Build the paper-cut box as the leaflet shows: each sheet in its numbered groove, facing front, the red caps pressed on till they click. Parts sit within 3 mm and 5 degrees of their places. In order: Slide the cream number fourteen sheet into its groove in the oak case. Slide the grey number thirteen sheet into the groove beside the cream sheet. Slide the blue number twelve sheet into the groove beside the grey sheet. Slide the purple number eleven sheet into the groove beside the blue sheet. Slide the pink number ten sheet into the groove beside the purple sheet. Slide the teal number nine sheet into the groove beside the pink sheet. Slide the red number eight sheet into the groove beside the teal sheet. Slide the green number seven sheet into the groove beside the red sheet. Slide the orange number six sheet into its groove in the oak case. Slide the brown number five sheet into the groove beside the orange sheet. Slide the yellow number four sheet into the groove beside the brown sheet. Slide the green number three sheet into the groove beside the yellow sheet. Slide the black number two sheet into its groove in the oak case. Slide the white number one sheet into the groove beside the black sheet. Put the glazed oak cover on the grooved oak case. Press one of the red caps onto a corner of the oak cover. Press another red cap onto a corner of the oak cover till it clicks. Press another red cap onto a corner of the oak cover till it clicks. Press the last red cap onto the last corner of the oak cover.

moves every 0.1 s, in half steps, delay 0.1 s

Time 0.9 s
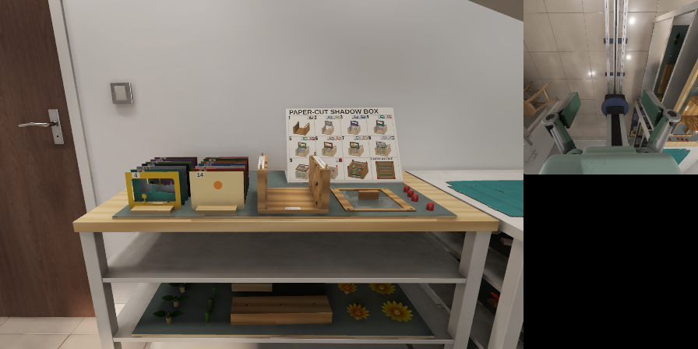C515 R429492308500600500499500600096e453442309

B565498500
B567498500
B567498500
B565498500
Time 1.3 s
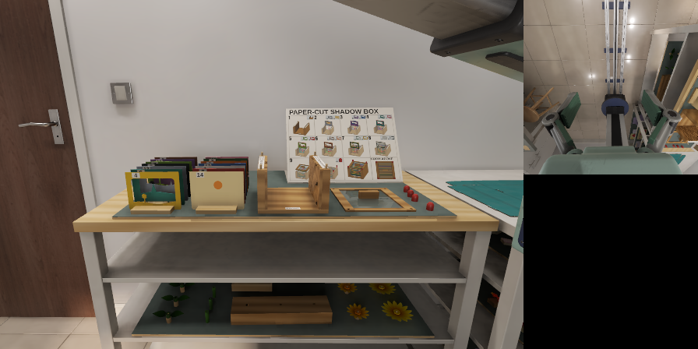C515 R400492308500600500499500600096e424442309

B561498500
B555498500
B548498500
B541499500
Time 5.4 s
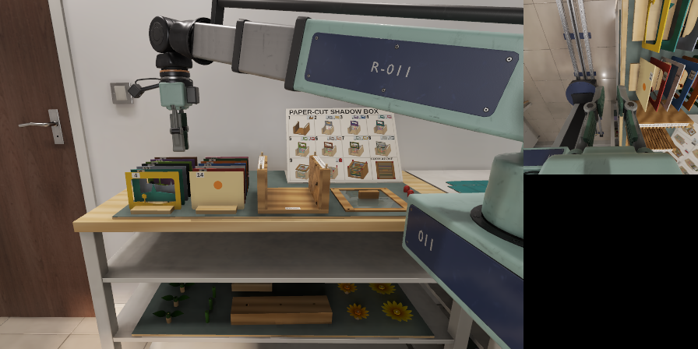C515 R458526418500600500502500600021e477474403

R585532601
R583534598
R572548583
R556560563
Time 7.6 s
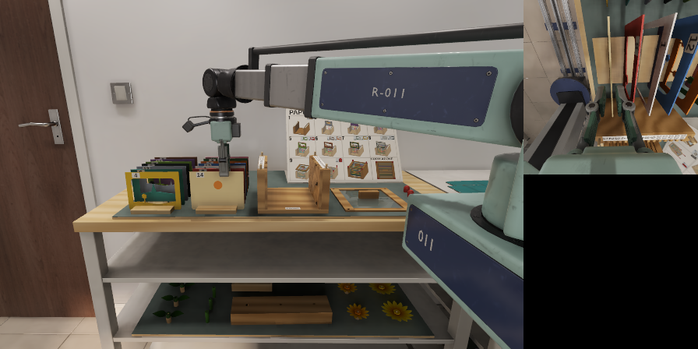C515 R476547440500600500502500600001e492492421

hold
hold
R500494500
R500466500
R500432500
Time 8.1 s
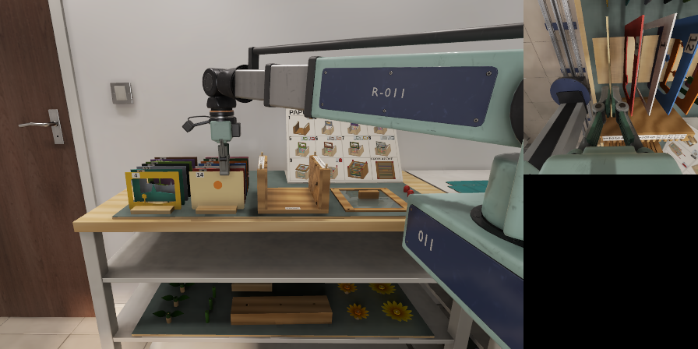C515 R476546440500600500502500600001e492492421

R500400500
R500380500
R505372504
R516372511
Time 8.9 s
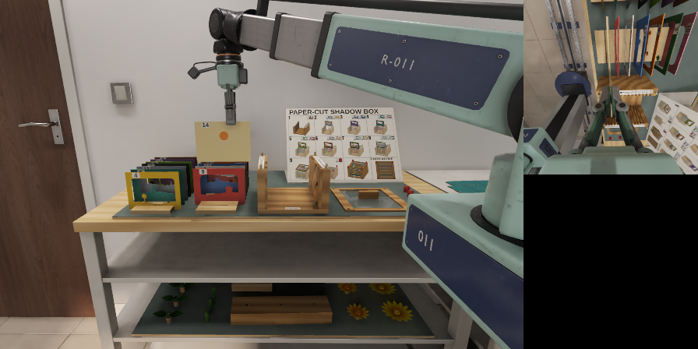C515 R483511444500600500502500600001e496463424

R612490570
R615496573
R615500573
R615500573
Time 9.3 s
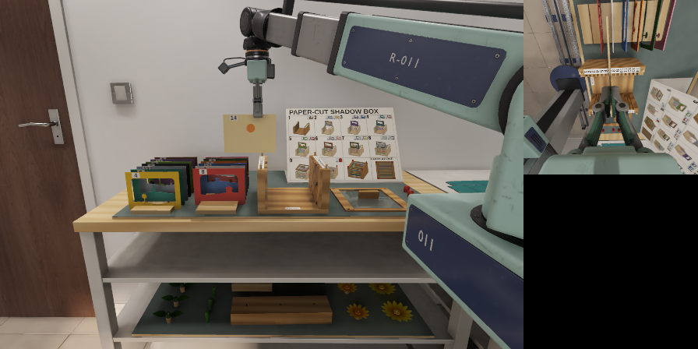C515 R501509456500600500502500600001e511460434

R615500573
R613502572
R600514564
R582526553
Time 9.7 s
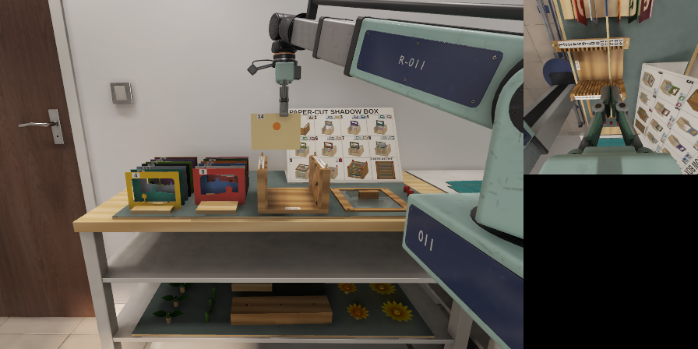C515 R523510470500600500502500600001e531460447

R551526534
R525518516
hold
hold
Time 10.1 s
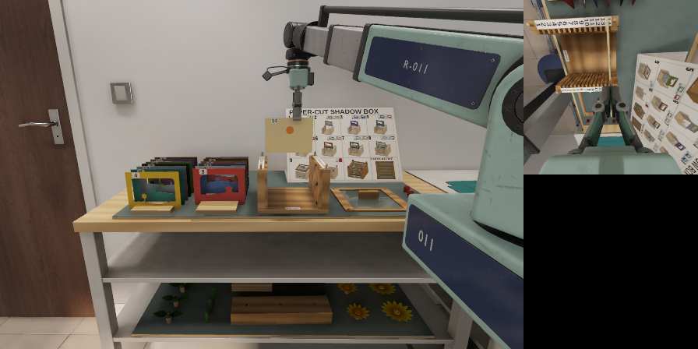C515 R529513474500600500502500600001e536463451

R500502500
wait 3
R500506500
R500512500
R500526500
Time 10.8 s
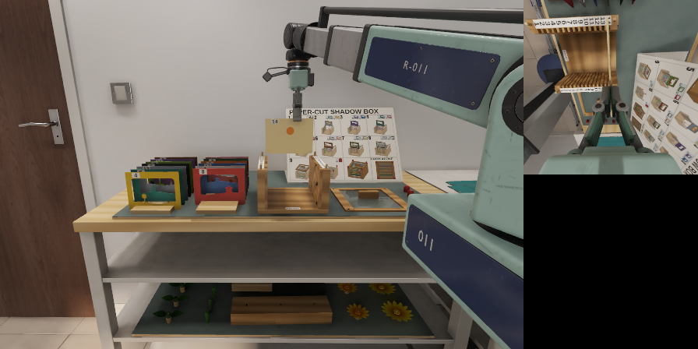C515 R529513474500600500502500600001e537463451

R500540500
R500564500
R500586500
R500602500
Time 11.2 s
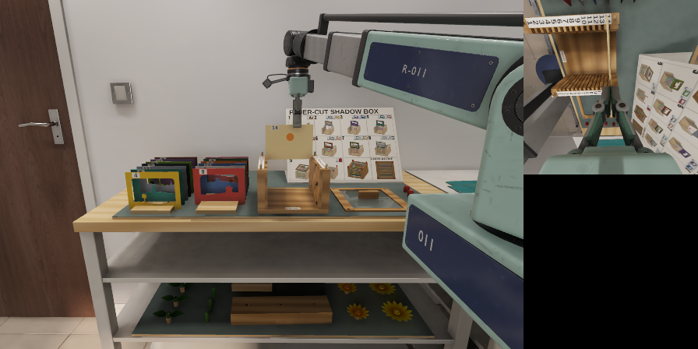C515 R529520474500600500502500600001e537469451

R499606498
R499588498
R500562500
R500534500
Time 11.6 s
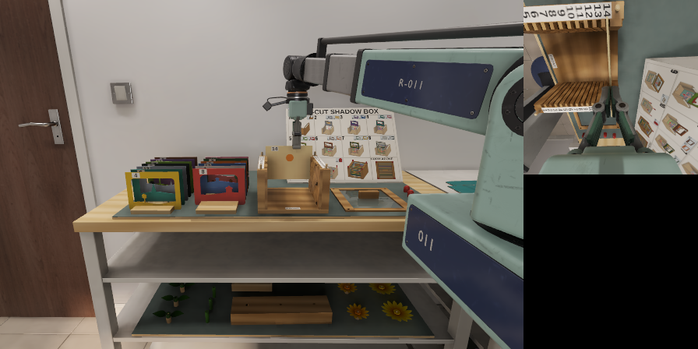C515 R529538474500600500502500600001e537485450

R500516500500500500515
hold
hold
hold
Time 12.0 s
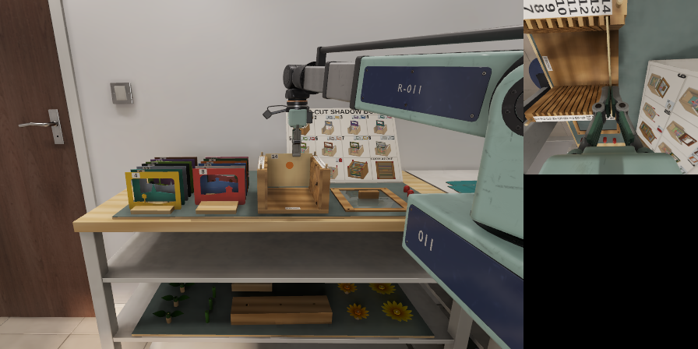C515 R529541474500600500502500600009e537487450

hold
hold
hold
hold
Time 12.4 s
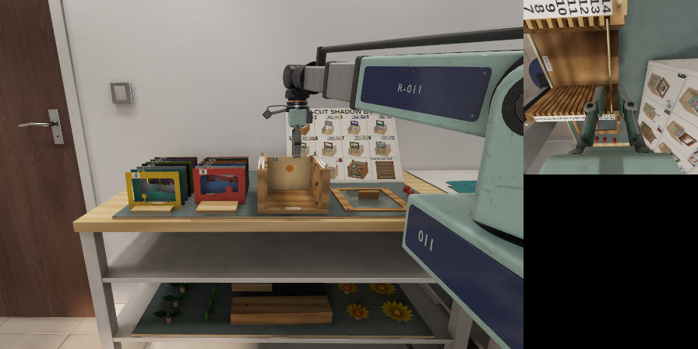C515 R529541474500600500502500600021e537487450

R490472497
R474448495
R439444489
R405464485
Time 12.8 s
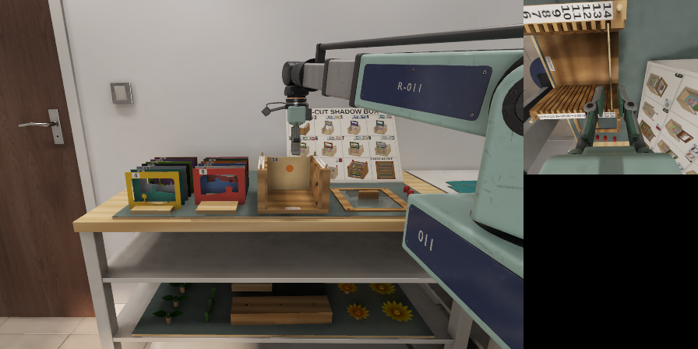C515 R528537473500600500502500600021e535484450

R380482482
R370494479
R369498480
R367500479
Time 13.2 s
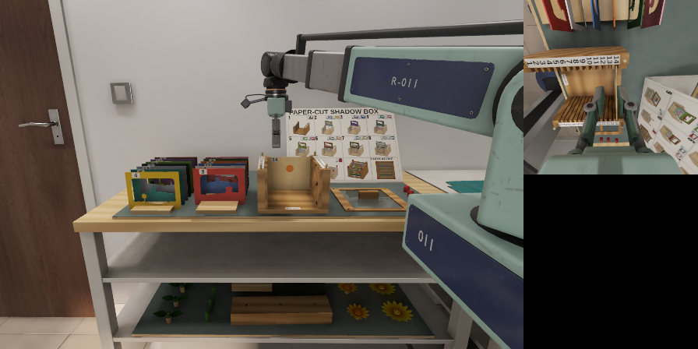C515 R507532470501600500502500600021e515479448

R367502479
R367502479
R367500479
R367500479
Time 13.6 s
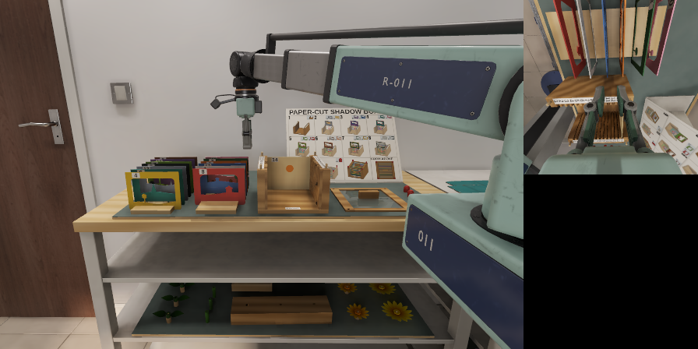C515 R488533467501600500502500600021e500480446

R367500479
R367500479
R367500479
R367500479
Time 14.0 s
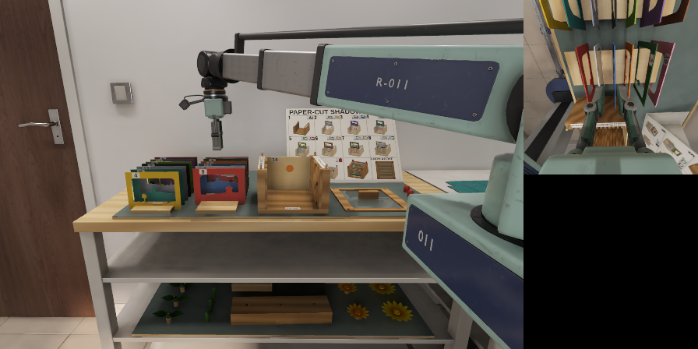C515 R465533464501600500502500600021e480479444

R367500479
R371502481
R391522483
R413540486
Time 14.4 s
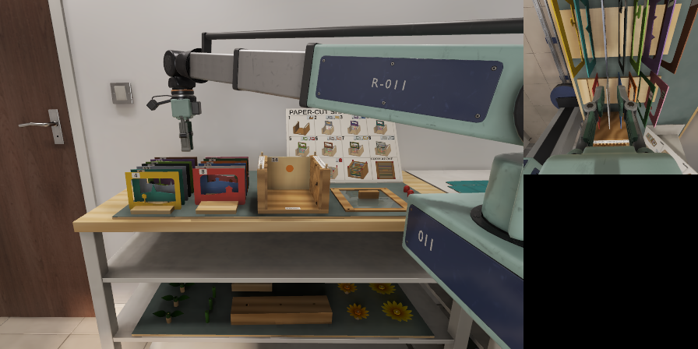C515 R443533460501600500502500600021e460479442

R448540492
R475526497
hold
R499504498
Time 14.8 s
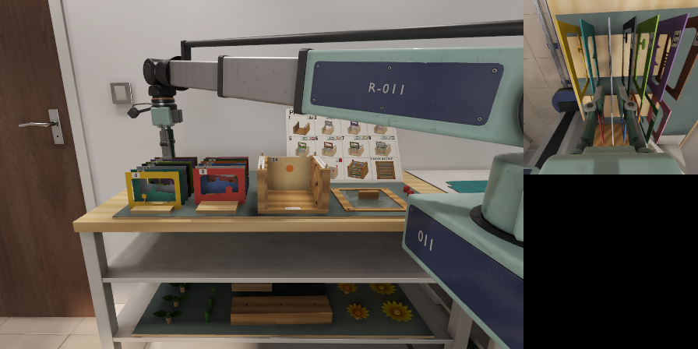C515 R432538459501600500502500600021e450484441

hold
R500502500
hold
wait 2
R497516500
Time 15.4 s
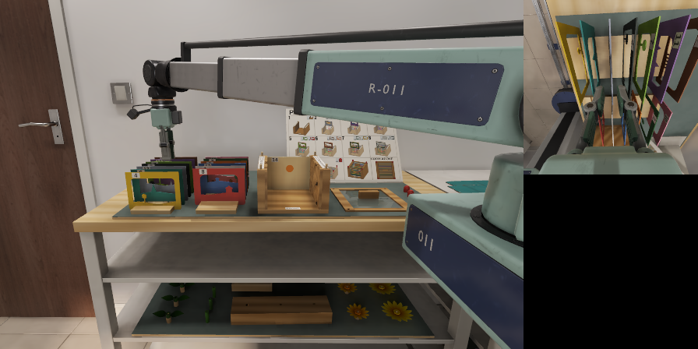C515 R432539458500600500502500600021e450485441

R497530500
R497542500
R497540500
R498528501
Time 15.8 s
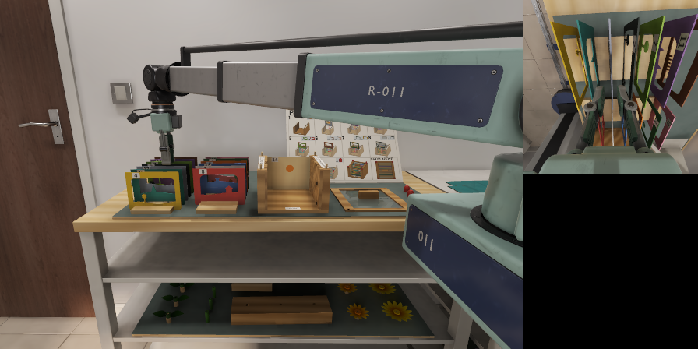C515 R431544458500600500502500600021e449490441

hold
R500506500
R500502500500500500479
hold
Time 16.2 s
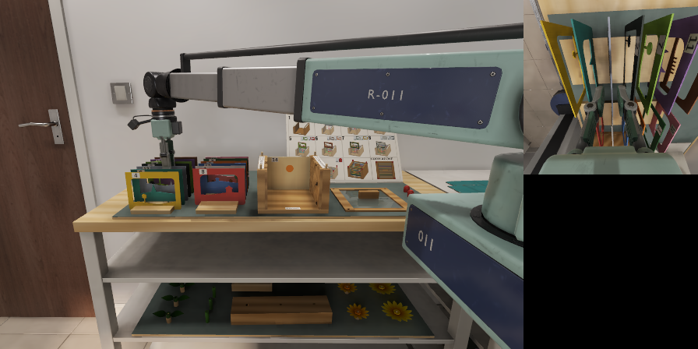C515 R431546459500600500502500600021e449491441

hold
hold
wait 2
R500494500
R500466500
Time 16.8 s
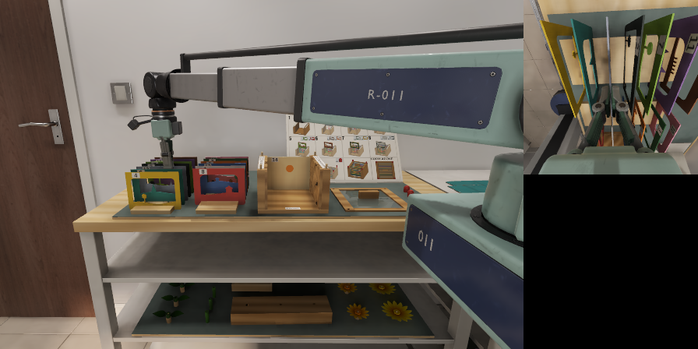C515 R431546459500600500502500600001e449491441

R500432500
R500398500
R502378499
R507370500
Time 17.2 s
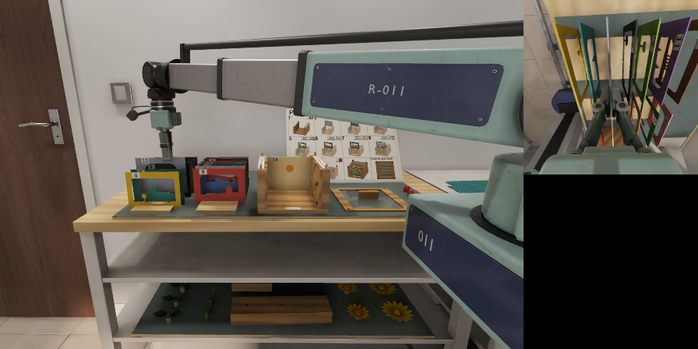C515 R431535459500600500502500600001e449479441

R520370503
R548386506
R580410512
R609444514
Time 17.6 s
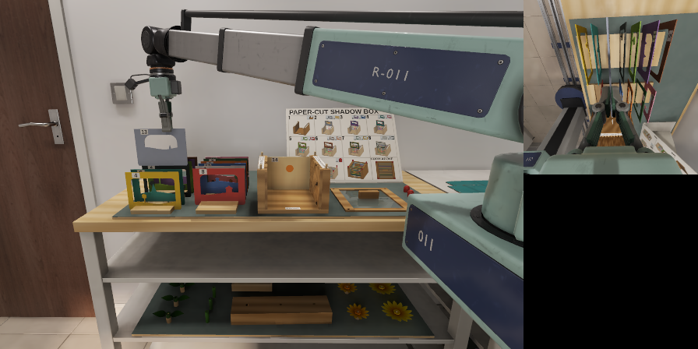C515 R434516459500600500502500600001e452464442

R626472516
R633490516
R633498516
R635500517
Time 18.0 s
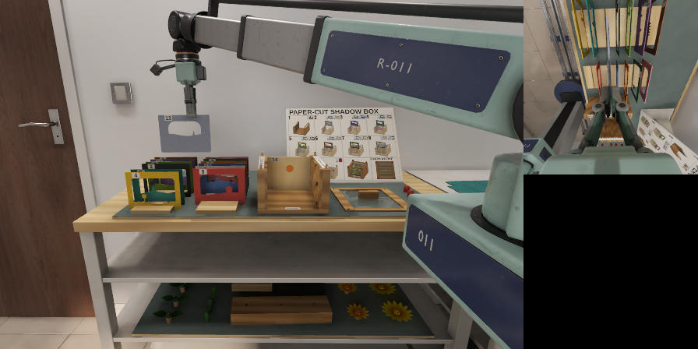C515 R453509461500600500502500600001e470458443

R635500517
R636500516
R636500516
R636500516
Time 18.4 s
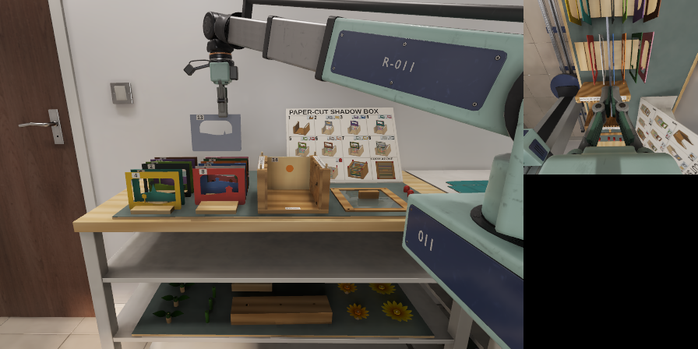C515 R479509465500600500502500600001e495459445

R635500517
R635500517
R635500517
R636500516
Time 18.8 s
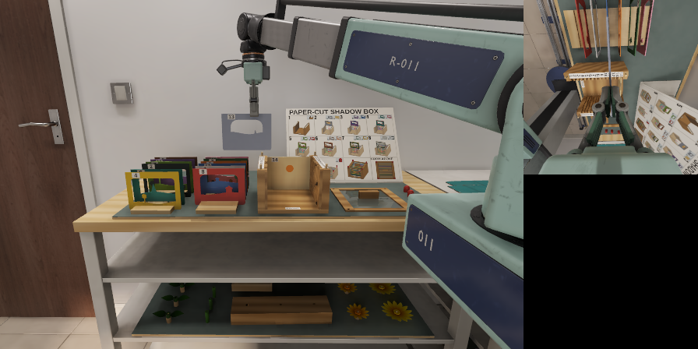C515 R502509467500600500502500600001e516459446

R633502516
R619514514
R598524513
R562526508
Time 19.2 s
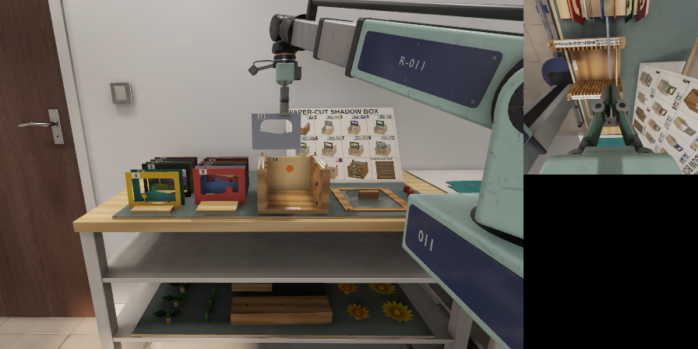C515 R521509470500600500502500600001e530460448

R531518504
hold
R501504502
hold
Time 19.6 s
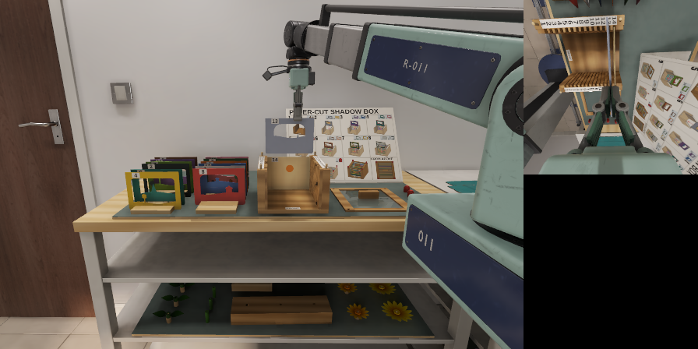C515 R529513471500600500502500600001e537463448

hold
hold
R499506498
R497514500
R497526500
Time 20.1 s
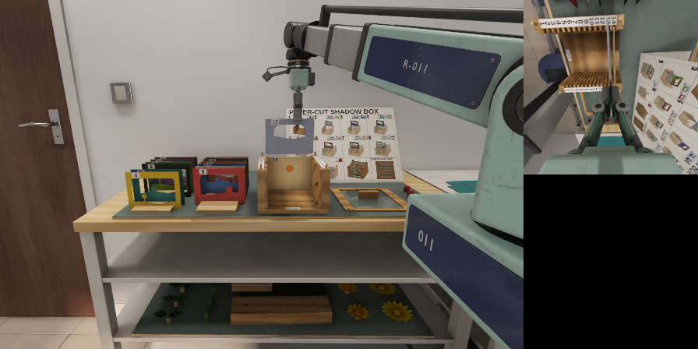C515 R529514471500600500502500600001e536464448

R498540501
R500564500
R500588500
R502604499
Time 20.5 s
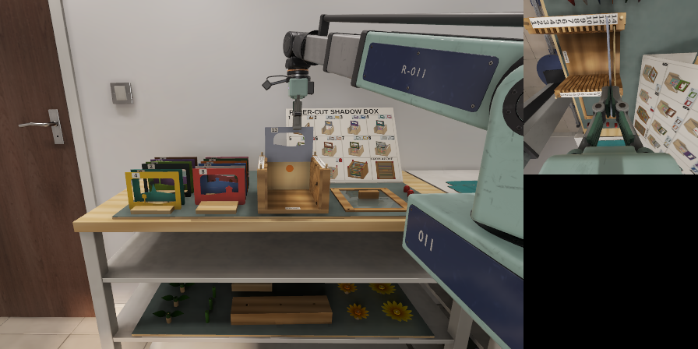C515 R529521471500600500502500600001e536469448

R502606499
R502586499
R500562500
R500534500
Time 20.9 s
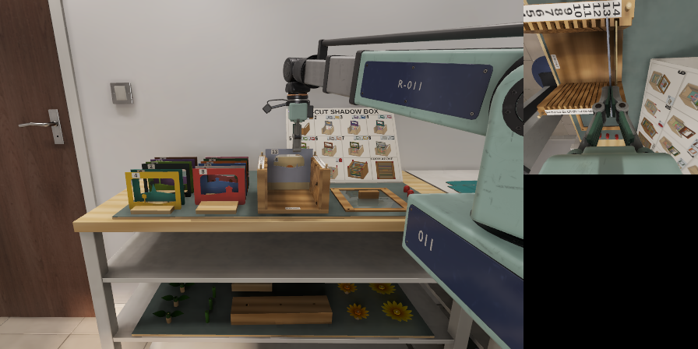C515 R529538471500600500502500600001e537483447

R500518500500500500515
hold
hold
hold
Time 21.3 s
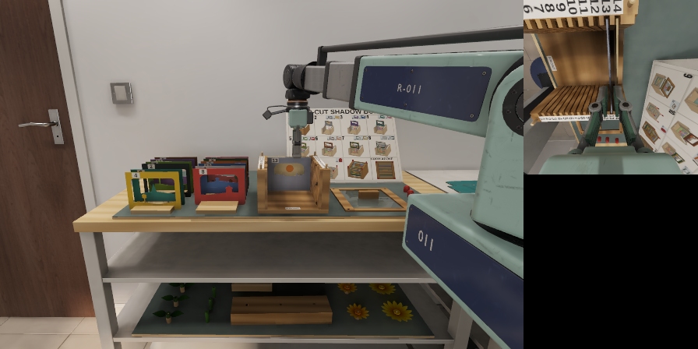C515 R529541471500600500502500600021e537487447

hold
hold
R489472499
R473446498
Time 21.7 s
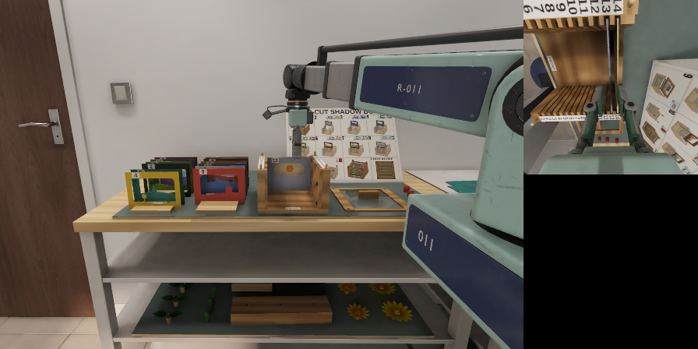C515 R529540471500600500502500600021e536486447

R438444495
R405462492
R381482490
R371494491
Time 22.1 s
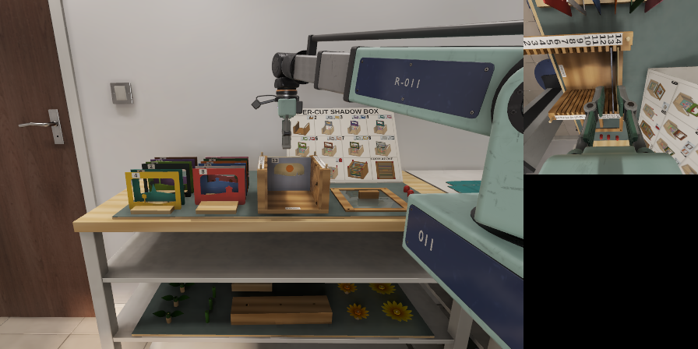C515 R515533470501600500502500600021e525480447

R369498490
R367500489
R367500489
R372504488
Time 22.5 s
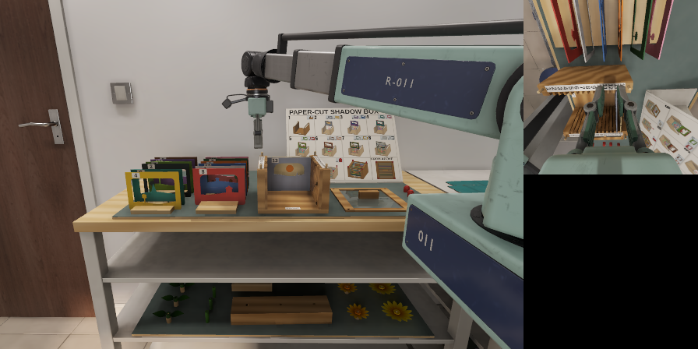C515 R496532468501600500502500600021e510479447

R391524490
R415540492
R448540495
R475526497
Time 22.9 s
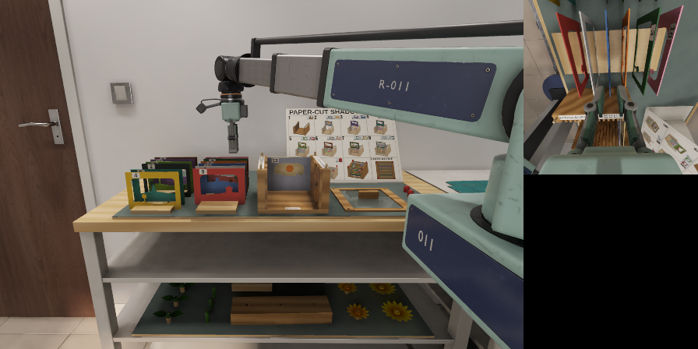C515 R478537467501600500502500600021e491483446

R492512499
hold
hold
hold
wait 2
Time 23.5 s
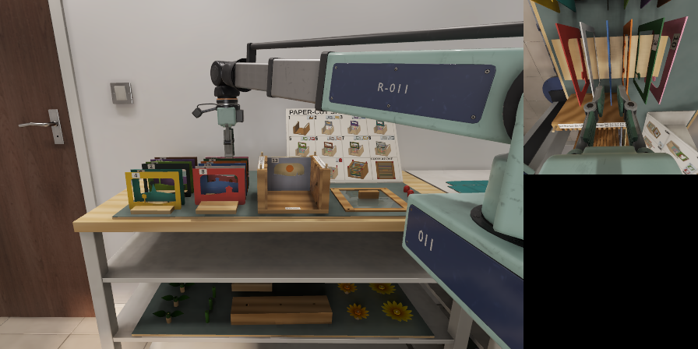C515 R477539466500600500502500600021e491485446

R500516500
R500532500
R500542500
R500542500
R500530500
